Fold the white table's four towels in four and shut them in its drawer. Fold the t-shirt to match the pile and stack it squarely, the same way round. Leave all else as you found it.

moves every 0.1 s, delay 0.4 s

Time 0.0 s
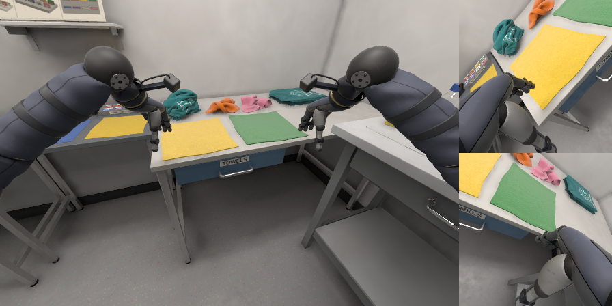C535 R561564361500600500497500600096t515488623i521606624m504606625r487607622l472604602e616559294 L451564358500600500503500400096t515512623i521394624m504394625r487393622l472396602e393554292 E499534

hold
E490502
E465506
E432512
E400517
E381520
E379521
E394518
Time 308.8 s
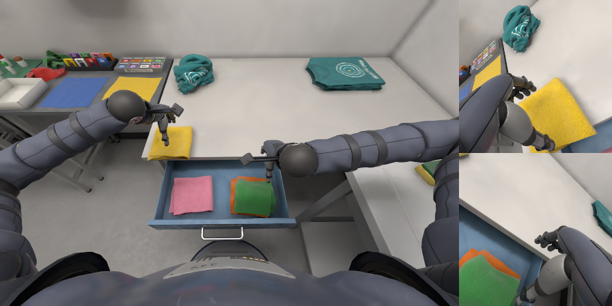C557 R533624319500600500498500600094t515492624i521601626m504601626r487601622l472600605e613562298 L448614346500600500503500400088t515505625i521402625m504402625r487402621l473403606e382580277 E500556

L497503485509500500500t500497500i500503500
L496505482511500500500t500492501i500505500m500502500r500504500l500502501
L496507482512500500500t500500499i500501500m500501500
L496508484513500500500t500496500i500503500m500503500r500503500l500502501
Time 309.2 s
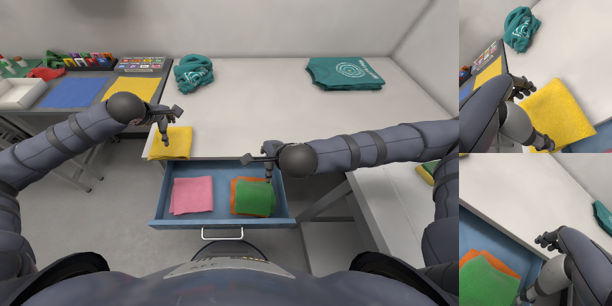C557 R533624319500600500498500600094t515492624i521601626m504601626r487601622l472600605e613563298 L448614346500600502503502400087t515505625i521403625m504402625r487402621l472402606e381580276 E500556

L497510487513500500500t500502499i500501500m500503500l500501500
L497512488512500500500t500499500i500502500m500502500r500503500l500503501
L497513490512500500500t500492500i500505500m500503500
L497513493512500500500t500497500i500503500m500504500r500504500l500503502
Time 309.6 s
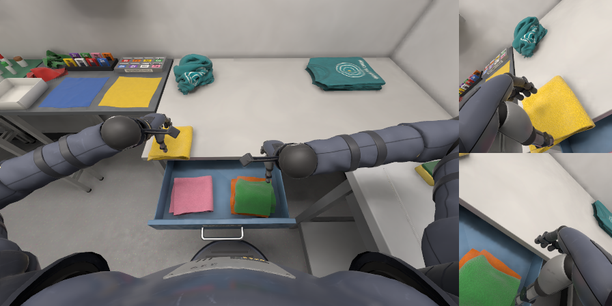C557 R533624319500600500498500600094t515492624i521601626m504601626r487601622l472600605e613563298 L447616339500598518503518402077t515498625i521407625m504404625r487405621l472404606e377581267 E500556

L497514496512500500500t500498499m500504500
L496516497513500500500t500498500i500503500r500504500l500504501
L497519499513500500500t500499500i500502500m500503500e501509490
L497522500512500500500t500496500i500503500m500502500r500503500l500502500
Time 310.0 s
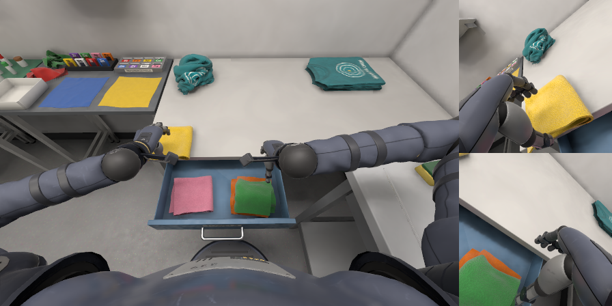C557 R533624319500600500498500600094t515492624i521601626m504601626r487601622l472600605e613563298 L445622334499592538503538408071t515495625i521411625m504408625r487408621l472407608e373583255 E500556

L498525502511500500500t500490500i500505500m500504500
L499527502510500500500t500498500i500502500m500501500
L500524502t500491500i500505500m500504500
L500518502t500504500i500498500m500501500
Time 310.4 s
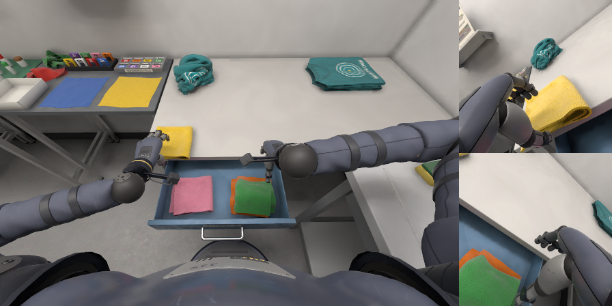C557 R533624319500600500498500600094t515492624i521601626m504601626r487601622l472600605e613563298 L444628334499585553503553415066t515494625i521413625m504411625r487412621l473413610e373586251 E500556

L500509502
L500503500m500499500
L500501500500500501500i500498500
hold
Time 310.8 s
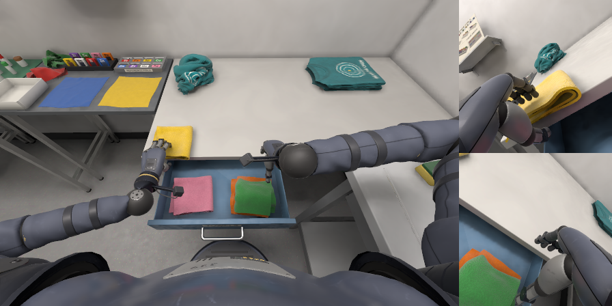C557 R533624319500600500498500600094t515492624i521601626m504601626r487601622l472600605e613563298 L443638335499577564502564423057t515488625i521417625m504414625r487414621l474416610e376592249 E500556

L500500500500500500500
Li501499500
hold
L499501500
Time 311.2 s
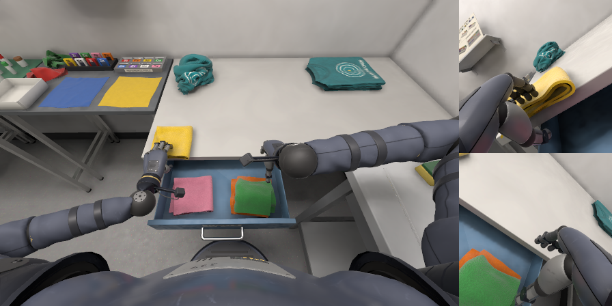C557 R533624319500600500498500600094t515492624i521601626m504601626r487601622l472600605e613563298 L443641335499577564502564423061t515491625i521415625m504414625r487414621l474416610e377594249 E500556

L499502500r500503500l499498499
L500501498t500495500i499503500m500501500r500506500l499502499
L500500496t500497500m500503500r500503500l499496499
L500499494t500497500m500501500r500504500l499501498
L500499493t500492499i500506500m500504500r500504500l499502499
L500499493t500497500i500505500m500505500r500503500l500502499
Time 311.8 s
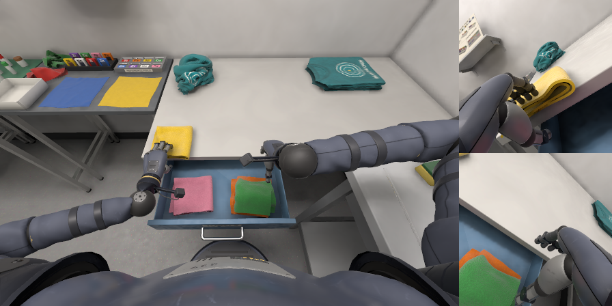C557 R533624319500600500498500600094t515492624i521601626m504601626r487601622l472600605e613563298 L443641335499577564502564423062t515491625i522414625m504414625r487414621l474416611e377594248 E500556

L500499494t500496500i500505500r500505500l500504500
L500499495i500505500m500505500
L500498497t500496500i500505500m500505500r500505500l500505500
L500497499i500505500m500505500r500504500l500504500
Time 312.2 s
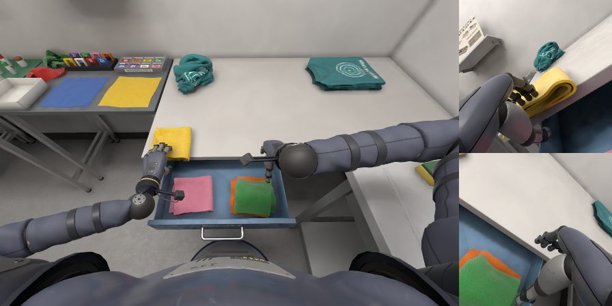C557 R533624319500600500498500600094t515492624i521601626m504601626r487601622l472600605e613563298 L443640333499577564502564423056t515487625i521416625m504415625r487419622l473417609e376593247 E500556

L500497501t500496500i500505500m500505500r500505500l500504500
L500497502t500496500i500505500m500505500r500504500l500504500
L500498503t500496500i500505500m500505500r500505500l500504500
L500498503t500496500i500506500m500505500r500504500l500504500
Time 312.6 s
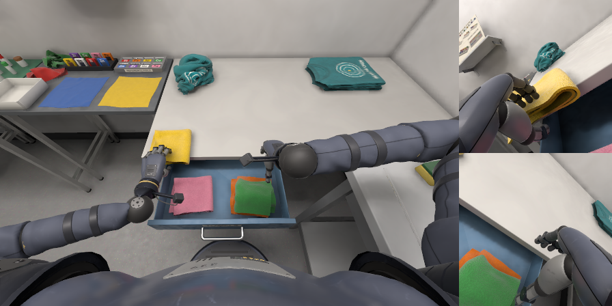C557 R533624319500600500498500600094t515492624i521601626m504601626r487601622l472600605e613563298 L443640331499577564502564423047t515483625i521421625m504421625r487423622l473421609e376592246 E500556

L500498502t500496500i500506500m500505500r500505500l500505500
L500498502t500496500i500506500m500505500r500504500
L500498502t500495500i500506500m500505500r500505500l499505500
L500498502t500495500i500506500m500506500r500504500
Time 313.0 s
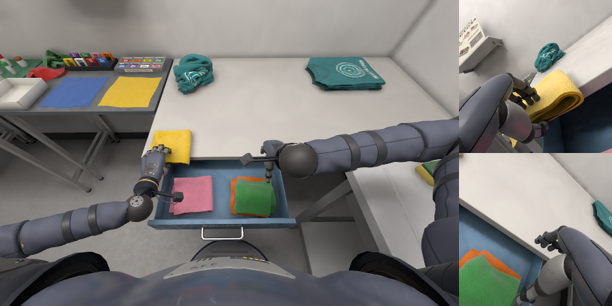C557 R533624319500600500498500600094t515492624i521601626m504601626r487601622l472600605e613563298 L443638332499577564502564423037t515478625i521427626m504426625r487428622l473426609e376592247 E500556

L500498502t500495500i500507500m500506500r500505500l500505500
L500498502t500495500m500506500
L500498502t500496499i500505499m500502499r500506500l500506500
Lt501487496i500509497m500504498r500507500l500506500
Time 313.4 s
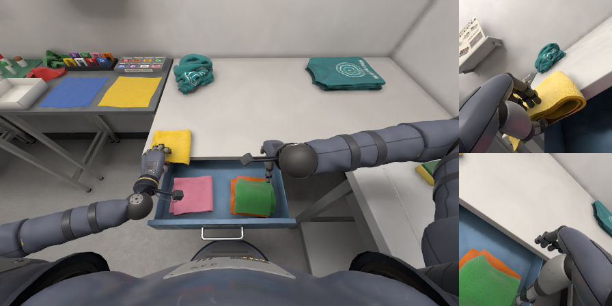C557 R533624319500600500498500600094t515492624i521601626m504601626r487601622l472600605e613563298 L443638333499577564502564423026t515474625i521433626m504431626r487433622l473432609e376592247 E500556

L500498501t501481494i500512496m500506498l500506500
Lt501481493i499512496m500506498
hold
Lt501486495
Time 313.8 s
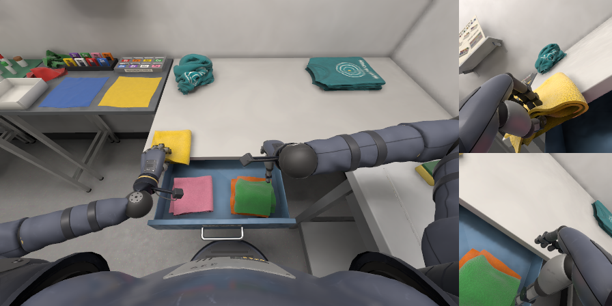C557 R533624319500600500498500600094t515492624i521601626m504601626r487601622l472600605e613563298 L443637334499577564502564423016t515469625i521438626m504437626r487439622l473437609e376592248 E500556

Lm500505498r500502500
Li500512496l500501500
Lt502486495
hold
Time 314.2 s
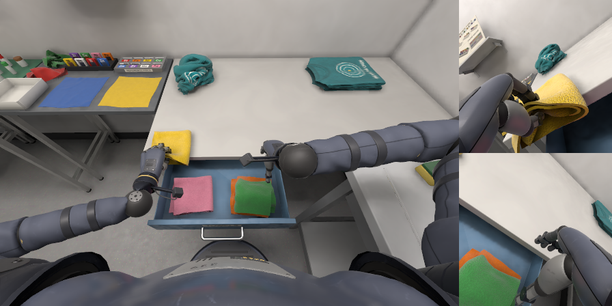C557 R533624319500600500498500600094t515492624i521601626m504601626r487601622l472600605e613563298 L443636334499577564502564423006t515461623i520440626m504439625r487444622l473443609e376591248 E500556

hold
Li499513496
hold
L500501499t501488495i499511496
Lt501495499i500506498m500502500r500498499l499496500
L500502498t500507501i500497499m500496500r500491499l499490500
L500503497501500500500t500510501i500494499m500495500r501492499l500491500
L500503497502500500500t499513501i500492499m500493500r501489500l501491500e501500501
L500503497502500500500t499512501i500491500m500492501r500492500l500492500
L500503497502500500500t500508500i500491500m500492500r500492500l500492500
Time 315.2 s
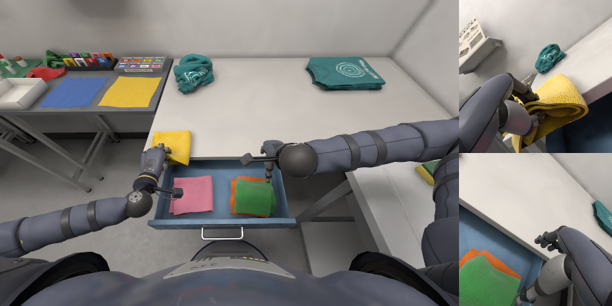C557 R533624319500600500498500600094t515492624i521601626m504601626r487601622l472600605e613563298 L443636334499577564502564423007t515462623i521440626m504440625r487444622l473443609e375592248 E500556

L501503497502500500500t500505500m500491500r500494500l500493500
L500502497502500500500t500505500i500495500m500491499r500493500l500493500
L500502497502500500500t500505500i500497500l500494500
L500503497502500500500t500507500i500494500m500495500r500493500l500493500
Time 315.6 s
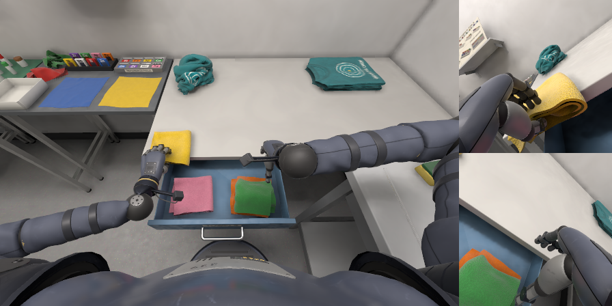C557 R533624319500600500498500600094t515492624i521601626m504601626r487601622l472600605e613563298 L443638332499575566502566425027t515475624i521432625m504432625r488432621l473431609e376592247 E500556

L500503497502500500500
L500502497502500500500t500507500i500493501m500496501r500493500l500495500
L500501498502500500500l500496500
L500501498502500500500t500507500i500494500m500495500r500494500l500496500
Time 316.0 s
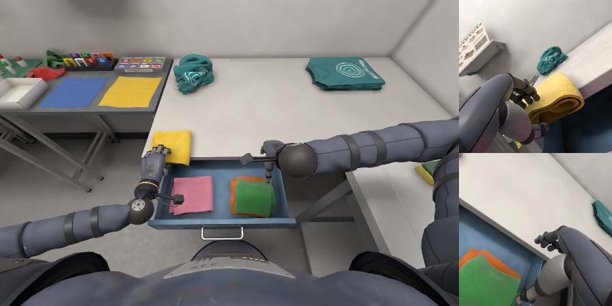C557 R533624319500600500498500600094t515492624i521601626m504601626r487601622l472600605e613563298 L443639331499573568502568427043t515481624i521425625m504422625r488424621l473422609e376593246 E500556

L500502498502500500500
L500502500t501506500i500494500m500494500r500494500l500497500
L500501505i500496500
L500499511t500504500i500496500m500496500r500496500l500495499
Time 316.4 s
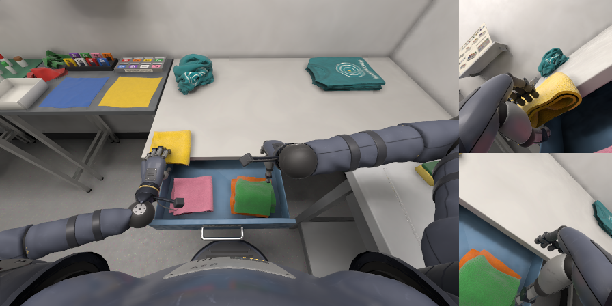C557 R533624319500600500498500600094t515492624i521601626m504601626r487601622l472600605e613563298 L443639330499571571502571429057t514489624i521417626m504417626r488416621l473415609e376594245 E500556

L500499514t500502500
L500499515i500499500
L500498514
L500498512t500499500i500501500m500501500r500501500
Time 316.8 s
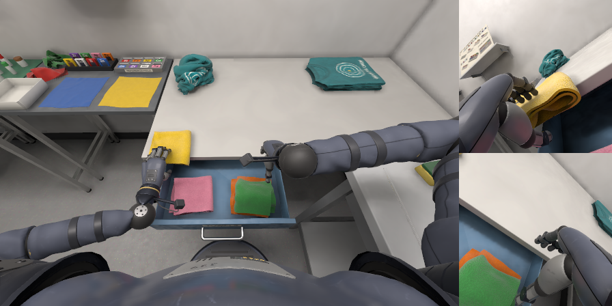C557 R533624319500600500498500600094t515492624i521601626m504601626r487601622l472600605e613563298 L443640330499570572502572430069t515495624i521411626m504411625r488411621l473411609e377594246 E500556

L500497508
L500497504
hold
hold
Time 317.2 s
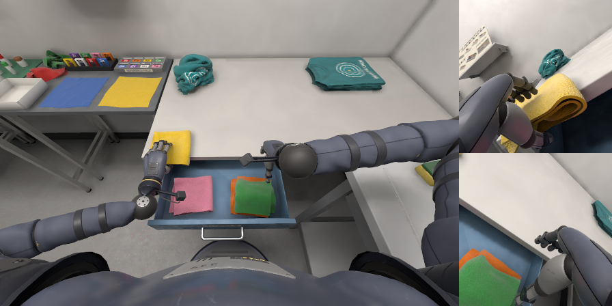C557 R533624319500600500498500600094t515492624i521601626m504601626r487601622l472600605e613563298 L443640337498570572502572430072t515497624i521409625m504409625r488409621l473409609e378595248 E500556

L500500500
hold
L500499500t500498500i500501500r500506500l499504501
L500497500t500491500i500504500m500502500
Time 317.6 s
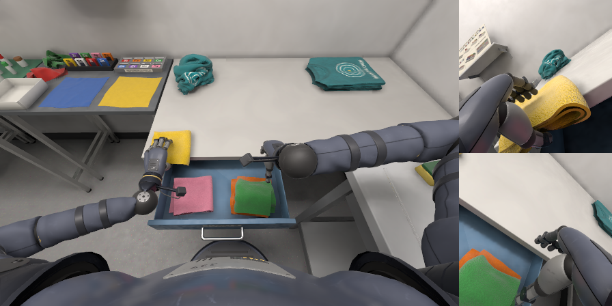C557 R533624319500600500498500600094t515492624i521601626m504601626r487601622l472600605e613563298 L443639339499570572502572430071t515496624i521410625m504410625r488410621l473409609e378596249 E500556

L500495499t500495500i500505500m500505500r500504500
L500495498t500498500i500501500m500501500r500502500l500500499
L500495498t500493500i500504500m500503500r500503500l499500499
L500495498t499500500i500501500m500501500l499498498
L500496497t500495500i500503500m500502500r500503500l499499498
L500496497499500500500t500498500i500503500m500503500r500503500l499495498
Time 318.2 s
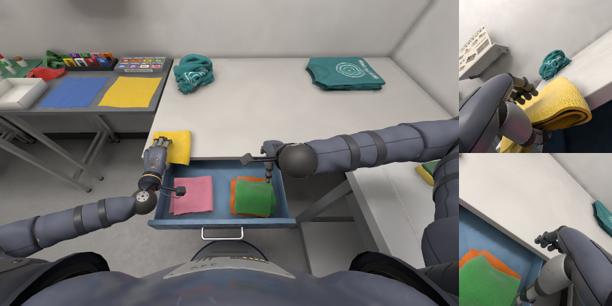C557 R533624319500600500498500600094t515492624i521601626m504601626r487601622l472600605e613563298 L443637339498570572502572430062t515491624i521414625m504413625r488415621l473417611e378595249 E500556

L500496498498500500500t500496500i500505500m500505500r500505500l500502499
L500496498498500500500t500496500i500505500m500505500l500504500
L500497498497500500500t500496500i500505500m500507500r500505500l500505500
L500497498t500496500i500505500r500504500l500505500
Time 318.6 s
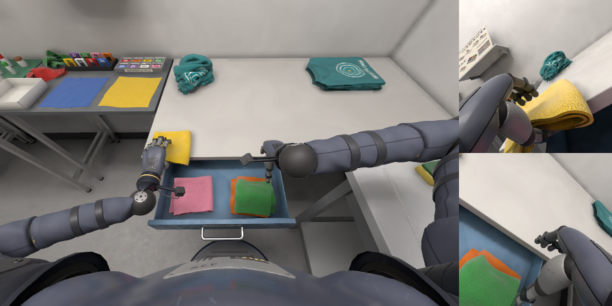C557 R533624319500600500498500600094t515492624i521601626m504601626r487601622l472600605e613563298 L443636338499570572502572430057t515488625i521416625m504415625r488419622l473417610e377594248 E500556

L500498498498500500500t500496500i500505500m500505500r500505500l500505500
L500498498498500500500t500496500i500505500m500505500r500505500l500505500
L500499498498500500500t500496500i500505500m500505500r500505500l500505500
L500499498497500500500t500496500i500505500m500505500r500505500l500505500
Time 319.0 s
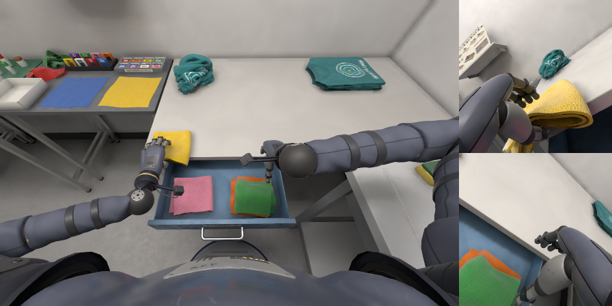C557 R533624319500600500498500600094t515492624i521601626m504601626r487601622l472600605e613563298 L443634337499572569502569428047t515484625i521422625m504422625r488424622l473420609e376593248 E500556

L500500498t500490500i500505500m500505500r500505500l500505500
L500501498498500500500t500495500i500505500m500505500r500505500l500505500
L500501498498500500500t500493500i500505500m500505500r500505500l500505500
L500500498t500495500i500505500m500505500r500505500l500505500
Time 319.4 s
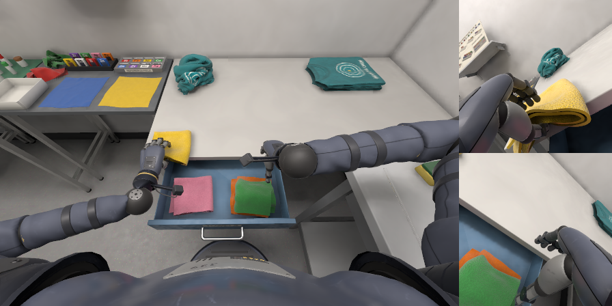C557 R533624319500600500498500600094t515492624i521601626m504601626r487601622l472600605e613563298 L443634336499575567502567425036t515479625i521428625m504428625r488430622l473426609e376592248 E500556

L500501497t500495500i500506500m500505500r500505500l500505500
L501501497t500495500i500506500m500505500r500505500l500505500
L501501497t500494500i500506500m500506500r500505500l500505500
L500501497t500494500i500507500m500506500r500505500l500505500
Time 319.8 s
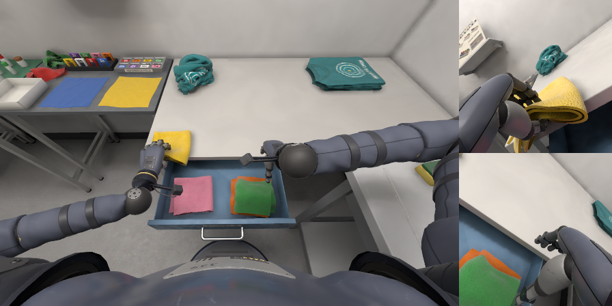C557 R533624319500600500498500600094t515492624i521601626m504601626r487601622l472600605e613563298 L443634335499577564502564423023t515472625i521434626m504434625r488436622l473433609e375591248 E500556

L500501497t500493499i500508499m500506499r500505500l500505500
Lt500491499i500509499m500507499r500505500l500505500
Lt500496499i500510499m500507499r500506500l500505500
Li500504499m500507499r500506500l500505500
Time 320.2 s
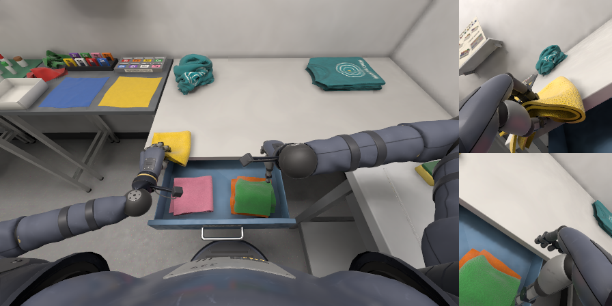C557 R533624319500600500498500600094t515492624i521601626m504601626r487601622l472600605e613563298 L443634334499577564502564423013t515468625i521439626m504439626r488442622l473439609e375591248 E500556

Lm500508498r500506499l500505500
Lm501508498l500505500
Lm501508498l500504500
Lt501485496i499508497m501504497
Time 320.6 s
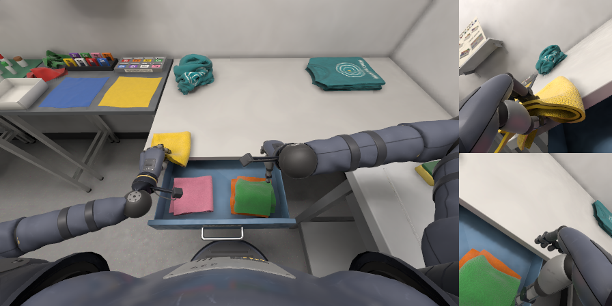C557 R533624319500600500498500600094t515492624i521601626m504601626r487601622l472600605e613563298 L443635333499577564502564423010t515469626i522444627m503444627r487448622l473445609e375591247 E500556

Lt501477493i499513496m500506496
L500500501t502471490i499516494m501507495
L500500502 B499500500
L500500503 B497500500
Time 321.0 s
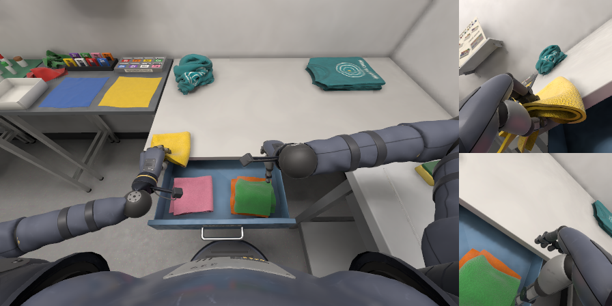C557 R533624319500600500498500600094t515492624i521601626m504601626r487601622l472600605e613563298 L443635333499577564502564423010t515470626i521444626m504447627r487452622l473451609e375591247 E500556

L500500504m500509496e500499505 B495500500
L500500505 B494500500
L500500507 B493500500
L500500508 B492500500
L500500509 B490500500
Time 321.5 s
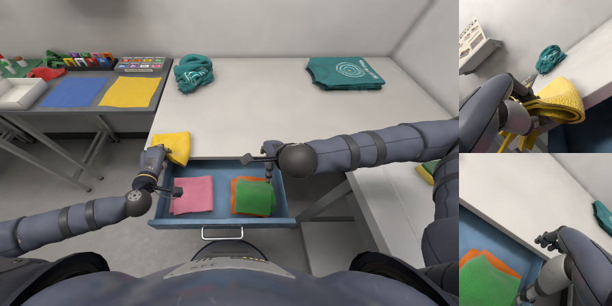C557 R533625319500600500498500600094t515492624i521601626m504601626r487601622l472600605e613563298 L443635334499577564502564423007t515468626i523445626m505445627r487452622l473451609e375591248 E500556

L500500511 B489500500
L500499512 B488500500
L500500513 B487500500
L500500514 B486500499
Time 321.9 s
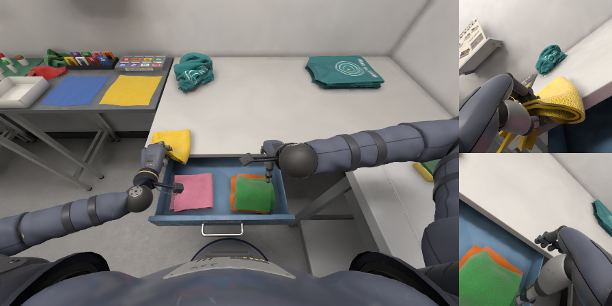C557 R533624319500600500498500600094t515492624i521601626m504601626r487601622l472600605e613562298 L443634337499577564502564423007t515468626i523445626m503446627r487452622l473451609e376591250 E500556

L500500514 B486500499
L500500514 B485500500
L500500515 B484500500
L500499516 B484500500
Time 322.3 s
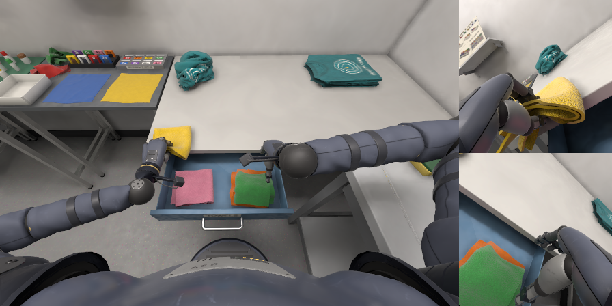C557 R533624319500600500498500600094t515492624i521601626m504601626r487601622l472600605e613562298 L443635342499577564502564423007t515468626i523445626m503446627r487452622l473451609e377592252 E500556

L500500516 B484500500
L500500517e504500510 B483500500
L500500516 B483500500
L500500515 B484500500
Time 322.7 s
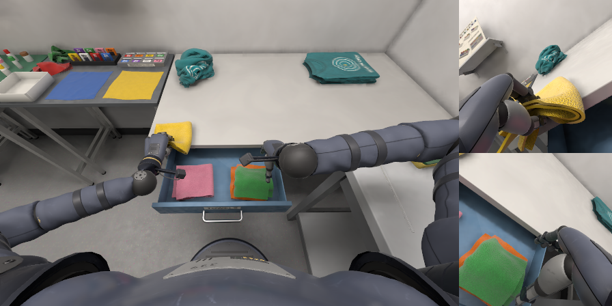C557 R533624319500600500498500600094t515492624i521601626m504601626r487601622l472600605e613562298 L443634349499577564502564423007t515468626i523445626m503446627r487452622l473451609e379594255 E500556

L500500515 B484500499
L500500516 B484500499
L500500515 B485500500
L500499514 B486500500
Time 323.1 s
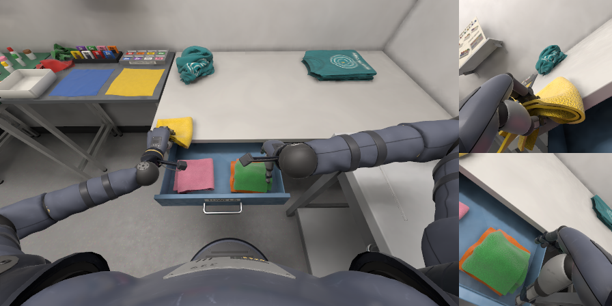C557 R533624319500600500498500600094t515492624i521601626m504601626r487601622l472600605e613563298 L443635356499577564502564423007t515468626i523445626m503446627r487452622l473451609e381594259 E500556

L500500514 B486500500
L500500513 B487500500
L500500511 B489500500
L500500510 B490500500
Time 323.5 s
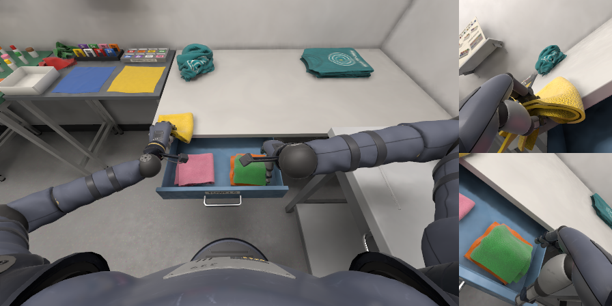C557 R533624319500600500498500600094t515492624i521601626m504601626r487601622l472600605e613563298 L443635363499577564502564423007t515468626i523445626m503446627r487452622l473451609e383596263 E500556

R500500501 L500500509 B490500500
L500500508 B491500500
L500500506e502498506 B493500499
L500500505 B495500499
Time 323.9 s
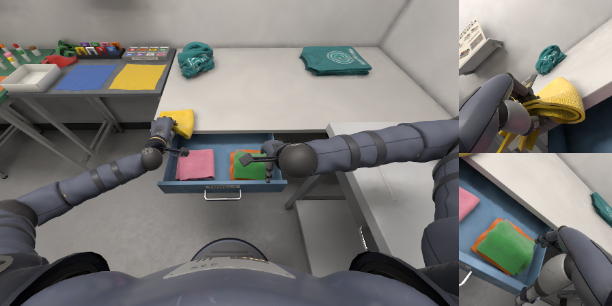C557 R533624319500600500498500600094t515492624i521601626m504601626r487601622l472600605e613563298 L443635369499577564502564423007t515468626i523445626m503446627r487452622l473451609e385597266 E500556

L500500505 B496500500
hold
L500500501
hold
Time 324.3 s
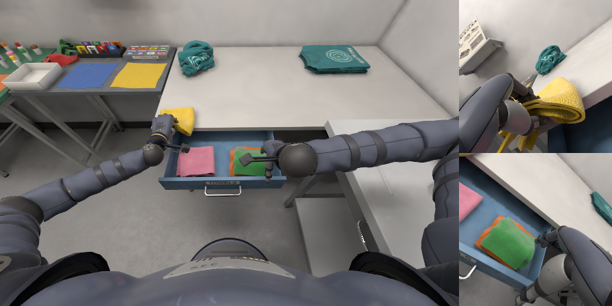C557 R533624320500600500498500600094t515492624i521601626m504601626r487601622l472600605e613563298 L443635372499577564502564424007t515468626i523445626m503446627r487452622l473451609e386597268 E500556

hold
hold
hold
L500493500
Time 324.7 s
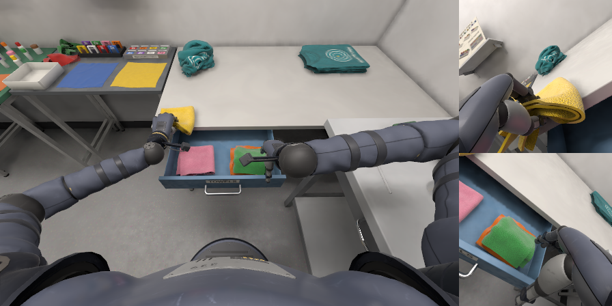C557 R533624319500600500498500600094t515492624i521601626m504601626r487601622l472600605e613563298 L443635373499577564502564423007t515467626i523445626m503446627r487452622l473451609e386597269 E500556

L500486499
L501479499
L502474498
L503470497
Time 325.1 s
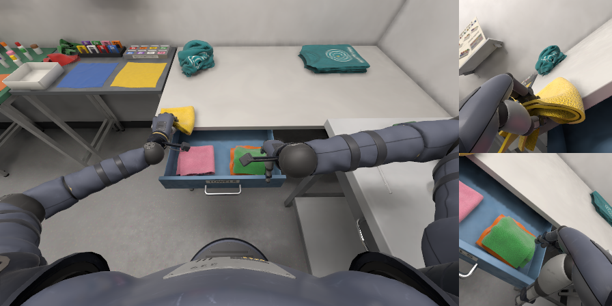C557 R533624319500600500498500600094t515492624i521601626m504601626r487601622l472600605e613563298 L443634373499577564502564423007t515467626i523445626m503446627r487452622l473451609e386597269 E500556

L505469496
L508471494e496488506
L510475493
L512483491
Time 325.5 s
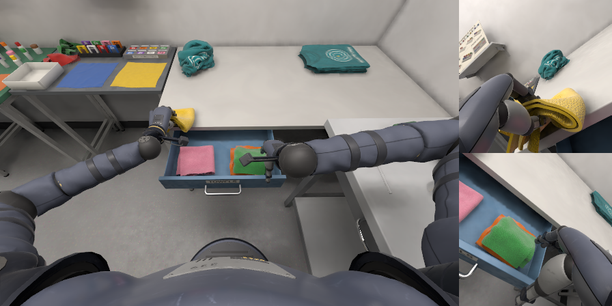C557 R533624319500600500498500600094t515492624i521601626m504601626r487601622l472600605e613563298 L443625372499577564502564423007t516467626i523445626m503446627r487452622l473451609e384593269 E500556

L514491488
L517495484
L520497480
L521499477
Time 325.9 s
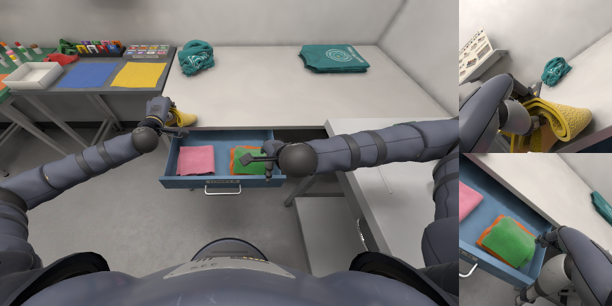C557 R533624319500600500498500600094t515492624i521601626m504601626r487601622l472600605e613563298 L447613370498577564502564424007t515467626i523445626m503446627r487452622l473451609e383589271 E500556

L519500477
L516502478e506507501
L513505478e505507499
L511511479e504510495
